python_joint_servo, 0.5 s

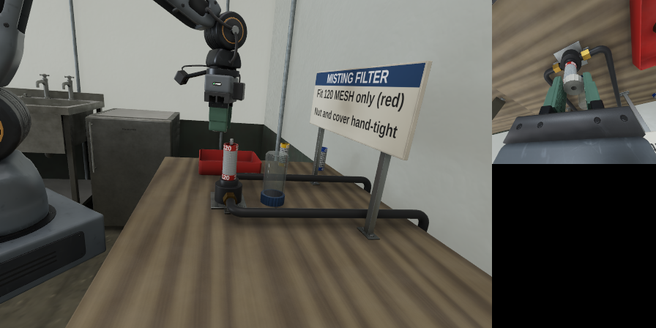R joints 29 9 108 0 63 -142, 408 -195 178, 0 0 -100, 92 39 0, 31. Torso joints 467. Base. Camera -89 -548 264, 84 47 -28, 51 -86 8
arm.servo_j([0.514, 0.149, 1.888, 0.005, 1.107, -2.487])
arm.gripper.move(0.031)
torso.move(0.467)
base.move(0.000, 0.000, 0.000)

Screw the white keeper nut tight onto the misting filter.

arm.servo_j([0.584, 0.197, 1.829, 0.002, 1.115, -2.897])
arm.gripper.move(0.021)
